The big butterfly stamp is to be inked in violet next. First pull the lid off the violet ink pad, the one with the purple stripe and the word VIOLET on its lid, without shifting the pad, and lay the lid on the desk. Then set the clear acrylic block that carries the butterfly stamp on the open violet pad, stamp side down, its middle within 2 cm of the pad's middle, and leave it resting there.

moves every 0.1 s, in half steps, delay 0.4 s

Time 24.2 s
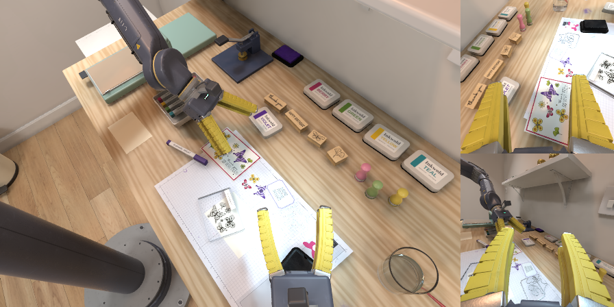C558 R511620287502486599600499498082e428624201 L485645343563563455441500419110e404563428

L461500416497548500500
L471500436497538500500
L480500457497524500500
L489500478497512500500
hold
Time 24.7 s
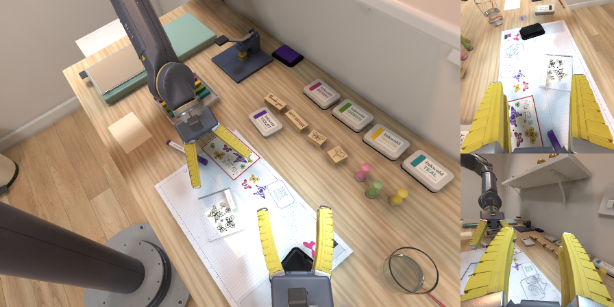C558 R511620287502486599600499498082e428624201 L473645318534563430410501457110e419552413

L502500499500502500500
hold
hold
hold
L503516485
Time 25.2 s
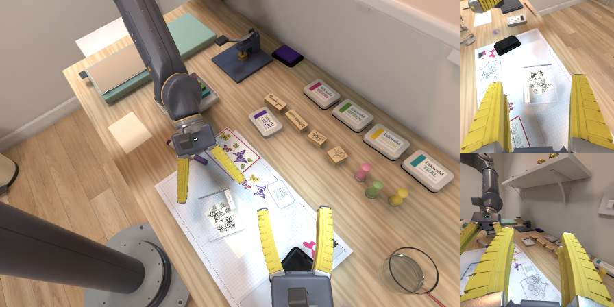C558 R511620287502486599600499498082e428624201 L470645310522561424404500472110e423551409

L506532468
L506544458
L507544460
L506540468
L504530479
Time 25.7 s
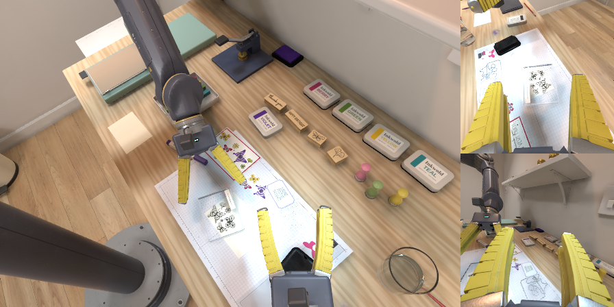C558 R511620287502486599600499498082e428624201 L470648307522562424404500472110e424554405

L503516490
L500506497
hold
L500500500500500500460
L500500500500500500460
